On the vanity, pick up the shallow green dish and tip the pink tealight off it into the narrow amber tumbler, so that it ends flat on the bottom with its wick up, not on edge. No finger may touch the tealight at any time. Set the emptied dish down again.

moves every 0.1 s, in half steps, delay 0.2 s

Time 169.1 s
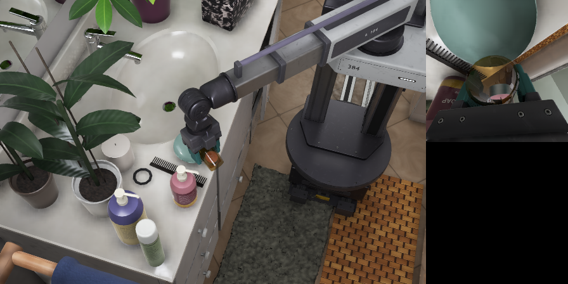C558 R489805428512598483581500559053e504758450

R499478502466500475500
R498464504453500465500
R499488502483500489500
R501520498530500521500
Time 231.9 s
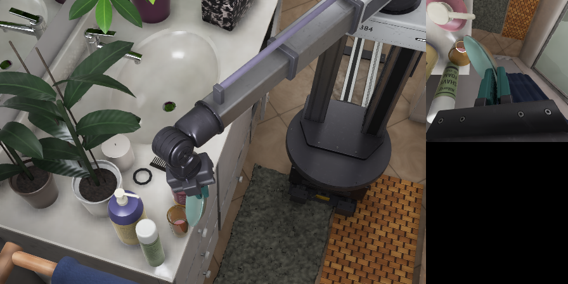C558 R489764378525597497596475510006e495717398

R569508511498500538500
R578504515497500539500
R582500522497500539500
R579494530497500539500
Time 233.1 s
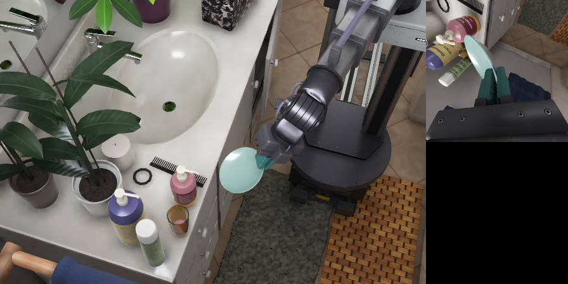C558 R524760399453588491587548510006e562717428

R478466607496500532500
R461468604498498529500
R443474596497498521500
R429478589498500517500
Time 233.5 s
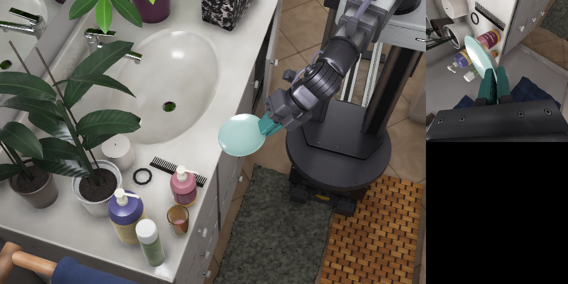C558 R523753420435575488575566509006e569717448

R414486578499500511500
R406492563
R405496544
R413498530
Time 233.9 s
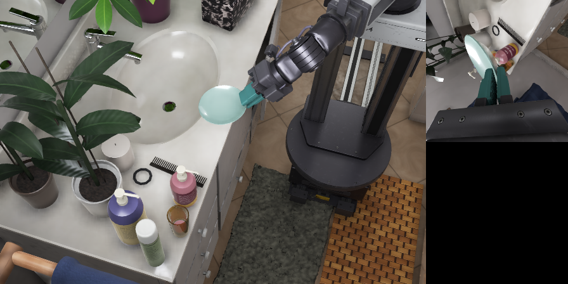C558 R509750436428568486567573509006e560717461

R432498515
R455500507
R479500500
R491500500
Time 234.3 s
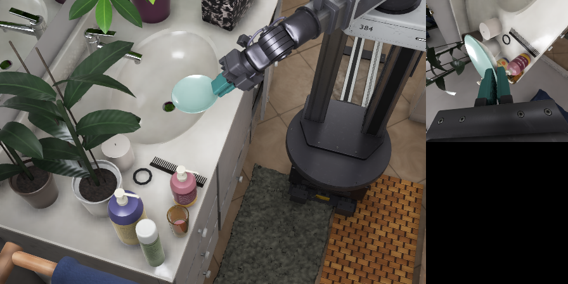C558 R493750442428568487567573509006e548717463

hold
hold
R500500500501500503500
hold
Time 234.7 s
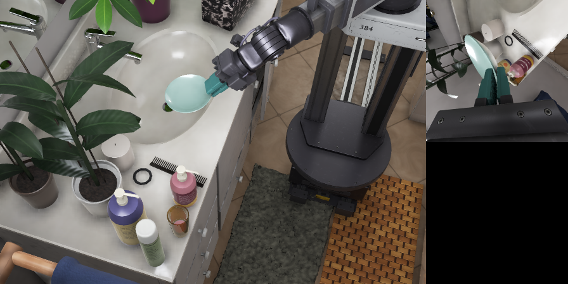C558 R492750442428568487567573509006e547717463

hold
hold
R500502500
R500508500
R500518500e500518500
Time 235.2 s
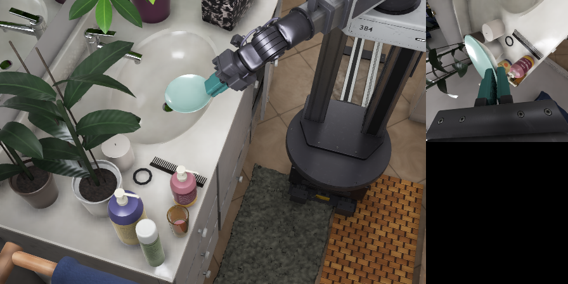C558 R492750442427567487567574509006e548717463

R500530500e500530500
R500540500e500540500
R500550500e498546499
R500560500e496550500
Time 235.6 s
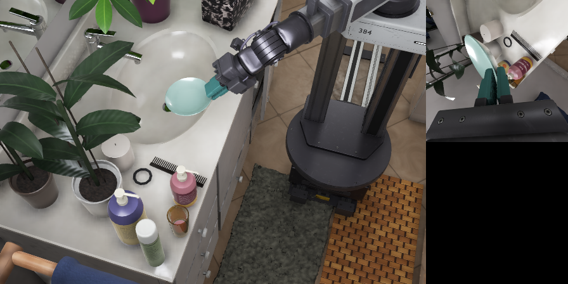C558 R492755442427567487567574509006e548722463

R500566500e494552499
R500560500499500502500e497550501
R500558500e500550500
R502556501e500550500
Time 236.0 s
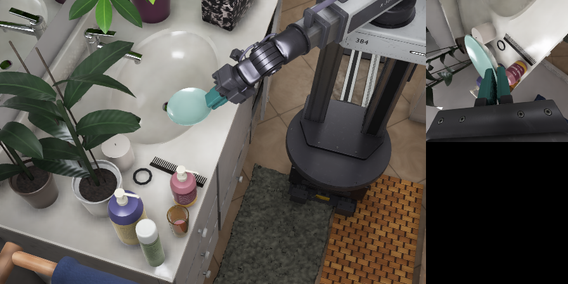C558 R492766442429569487568572509006e547732463

R500560500e500550500
R500560500e500550500
R500558500e498550499
R502558501e500550500
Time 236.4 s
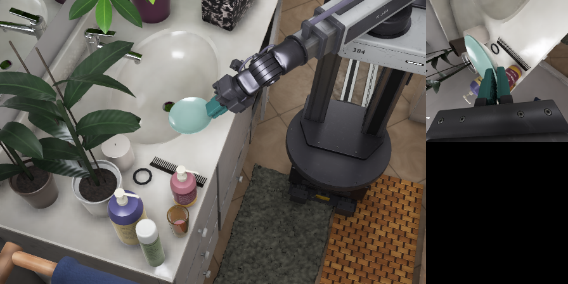C558 R492776442429569487568572509006e547742463

R500556500e500550500
R500556500e500550500
R500558500e498550499
R500560500e500550500
